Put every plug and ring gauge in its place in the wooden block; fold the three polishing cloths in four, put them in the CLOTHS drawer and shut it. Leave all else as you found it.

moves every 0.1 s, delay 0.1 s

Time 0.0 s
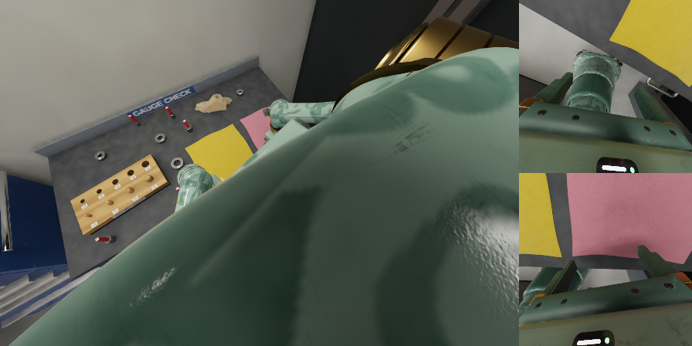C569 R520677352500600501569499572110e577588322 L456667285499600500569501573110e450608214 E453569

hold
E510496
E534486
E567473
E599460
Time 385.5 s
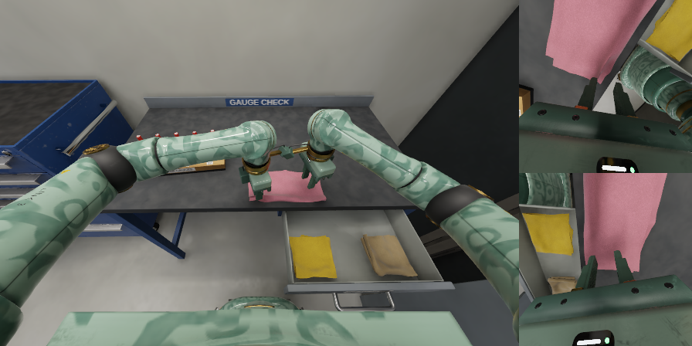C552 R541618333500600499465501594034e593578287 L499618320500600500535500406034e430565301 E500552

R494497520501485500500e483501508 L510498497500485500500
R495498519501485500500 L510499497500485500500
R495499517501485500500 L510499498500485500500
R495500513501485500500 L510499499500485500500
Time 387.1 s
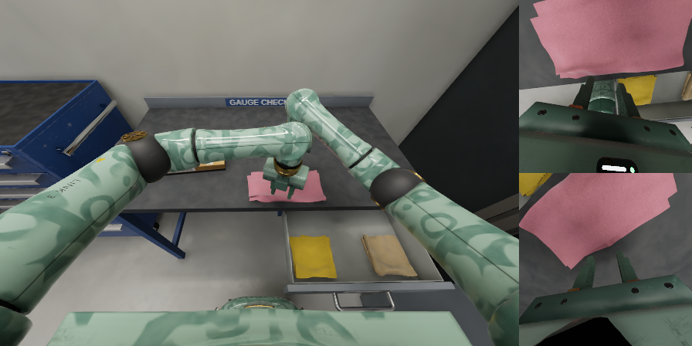C552 R529619352500600500404500528040e570577296 L519619320500600500596500472041e449560303 E500552

R491503501501485500500 L510503501501485500500
R492503500500485500500 L510503501501486500500
R494502500500488500500 L508502501500488500500
R495502500500493501500 L505501501500492499500
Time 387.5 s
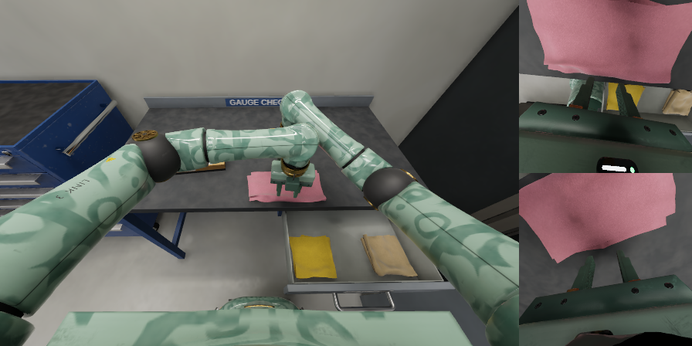C552 R525620353500600500400500508040e567577296 L522620320500600500600500492041e453559303 E500552

R498501499500497500500 L502500500
L501500499500499500500
hold
R500499500
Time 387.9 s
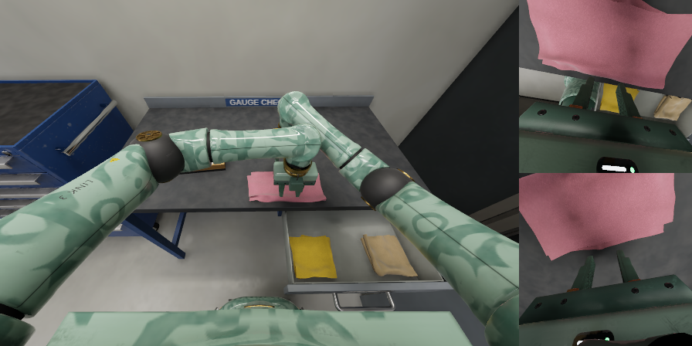C552 R524621353500600500400500501040e566577296 L524621320500600500600500500041e455559302 E500552

R500500500 L500500500501500500503
R500504499 L500503500502500500500
R500509499 L500508500504500500500
R500513499 L500513501506500500500
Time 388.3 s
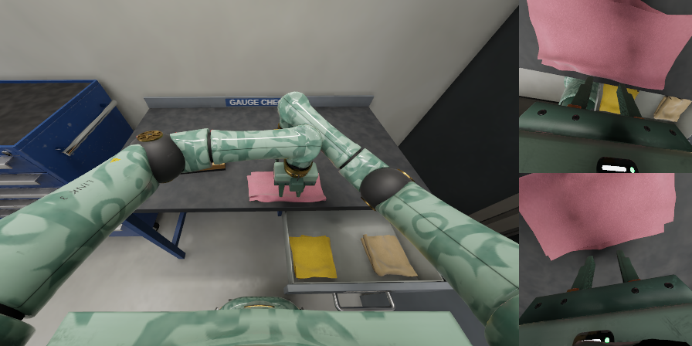C552 R524622353500600500400500501040e566578296 L524622321500600502600500500044e454560302 E500552

R499515499 L499515502506500500500
R499517499 L500516501
R500516500 L500516499
R500513500 L500513499
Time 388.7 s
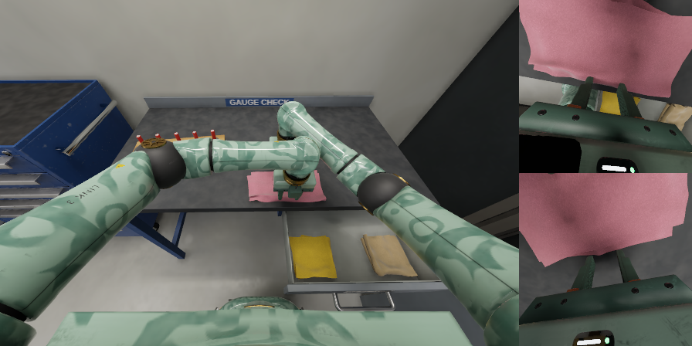C552 R524628353500600500400500501040e565580294 L524628321500600508600500500044e454563301 E500552

R500508500 L500509499501501500497
R500504500 L500508499500501499508
L501503500500500499500
hold
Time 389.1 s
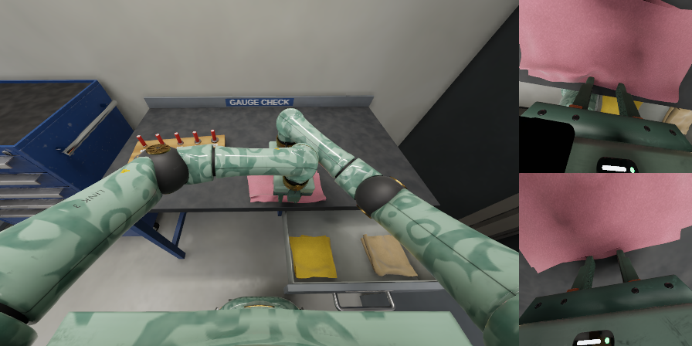C552 R524632353500600500400500501040e564581294 L524632321500600509600500499042e454566301 E500552

R501501500
hold
hold
R501501500500500500493 L500501500500500500493
hold
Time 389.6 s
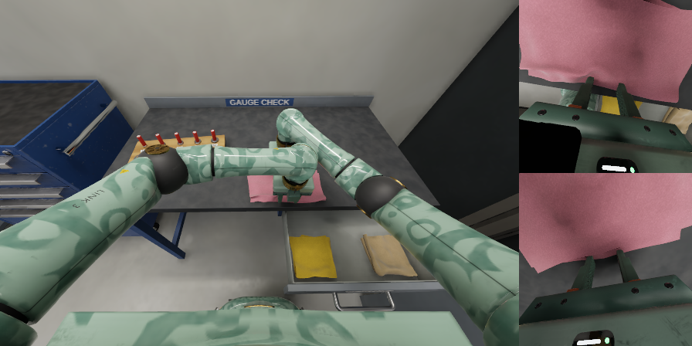C552 R524632353500600500400500501040e564581294 L524632321500600509600500499042e455566301 E500552

hold
hold
R500501500500500500492 L500501500500499501492
hold
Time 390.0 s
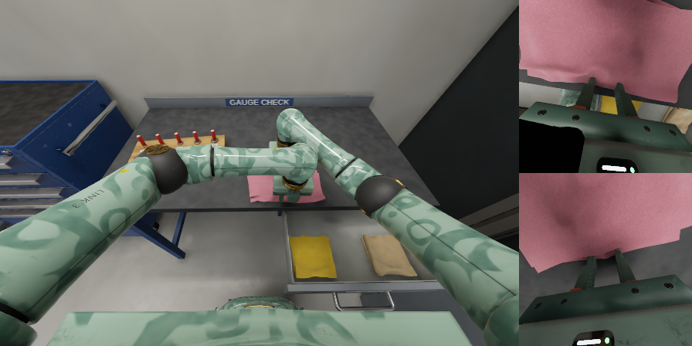C552 R524632353500600500400500501026e564581294 L524632321500600509600500499028e455566301 E500552

L499501500500500500500
hold
R500501500500500500493 L499501500500500500492
hold
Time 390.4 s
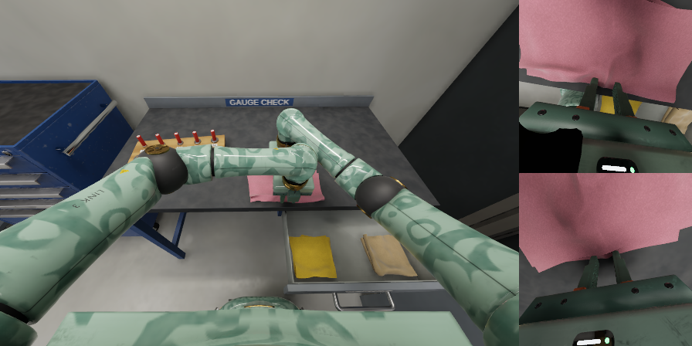C552 R524632353500600500400500501020e564581294 L524632321501600509600499500020e454566301 E500552

hold
hold
R500501499500500500492 L500501500500500501492
hold
hold
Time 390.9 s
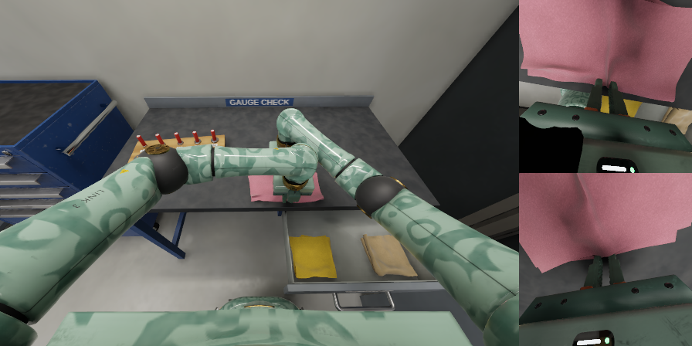C552 R524632353500600500400500501013e564581294 L524632321500600509600500500013e455566301 E500552

hold
R500501500500500500495 L499501500500500500495
hold
hold
hold
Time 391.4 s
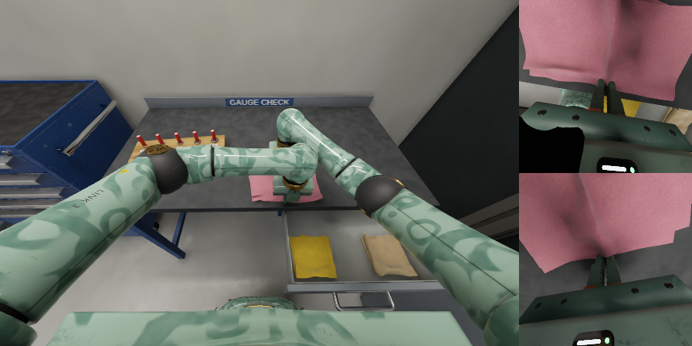C552 R524632353500600500400500501006e564581294 L524632321500600509600500500007e454566301 E500552

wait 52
R500498500 L499498500
R500495500 L499496500
R500492500501500500495 L500493500500500500495
R500489499 L500490500
R499489499 L500489500
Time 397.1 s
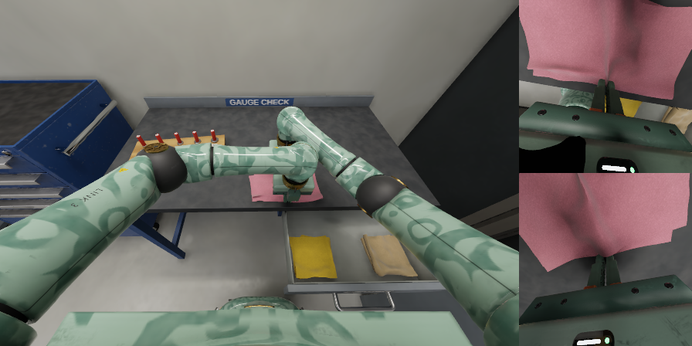C552 R524630353500600500400500501002e565581294 L524629321500600509600500499002e454564301 E500552

R499490500e497499501 L499490500
R499490501 L499490500
R499490501 L499490500
R499491501 L499492500
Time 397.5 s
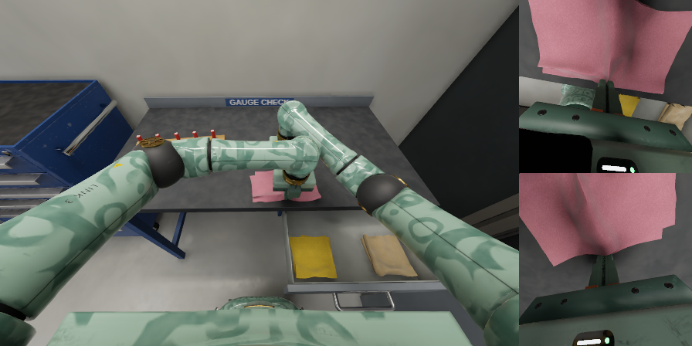C552 R524626353500600500400500501002e565580294 L524626321500600509600500500002e454562302 E500552

R499494500 L499495500
L500497500
hold
hold
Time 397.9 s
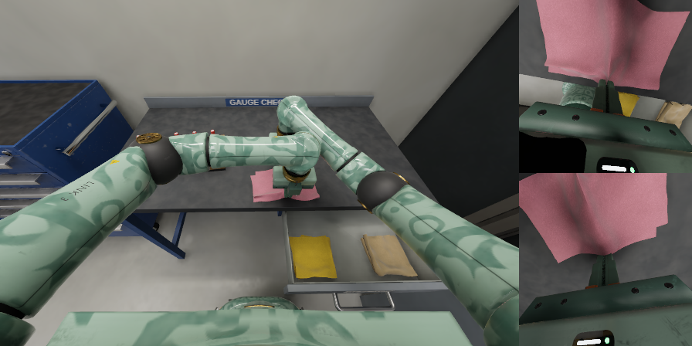C552 R524623354500600500400500501002e565579295 L523623322500600509600500500002e453561302 E500552

hold
R499492500 L498493500
R497485500 L496485500
R494479500 L494479500
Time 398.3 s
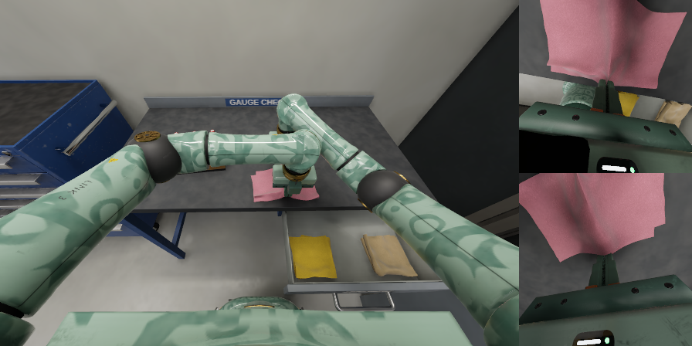C552 R523620354500600500400500501002e565578296 L523620322500600509600500500002e452559303 E500552

R492476500 L492476500
R490475501 L490476501
R488477501 L489477500
R486478500 L486478500
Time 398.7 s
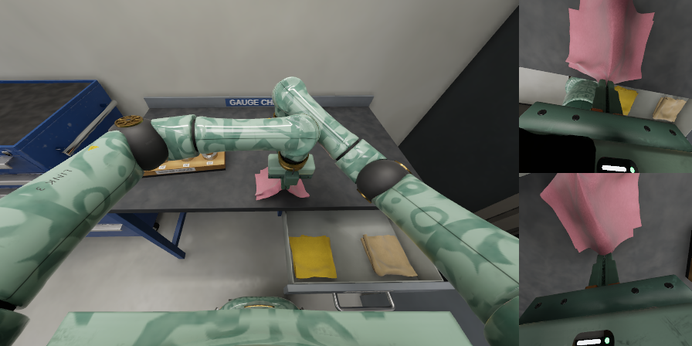C552 R519610354500600500400500501002e562572299 L519610322501600509600500499002e447552305 E500552

R484478500 L484478501
R482479500 L482479501e483489502
R480481500 L480482500
R478485500 L478486500
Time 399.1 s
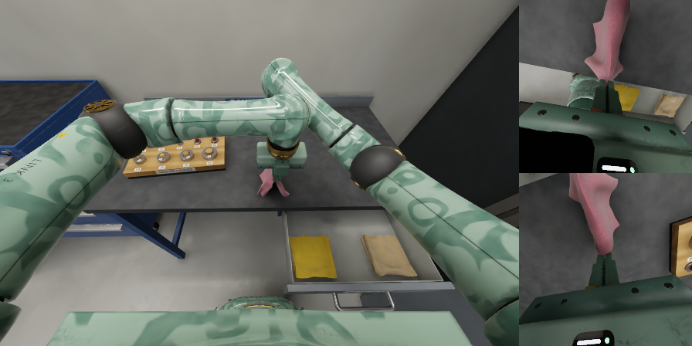C552 R511601354500600500400500501002e556565302 L511601323501600509600499499002e439546306 E500552

R477490500 L477490500
R476493500 L476493500
R476495500 L476495500
R480497499 L480497499
